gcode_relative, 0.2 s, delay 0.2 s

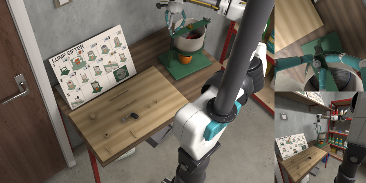R 568 -458 288, -1 0 -100, 42 -91 -1, 26, tips 0 -21 200, 16 10 200, -13 14 199. Base. Camera -272 545 1543, 44 -40 -81, -67 -74 0

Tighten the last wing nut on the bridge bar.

G91 G1 X-0.1 Y0.0 Z0.3 A-0.2 B-0.2 C-0.9 S27.6
M100 (middle) -1.9 -1.6 -0.7
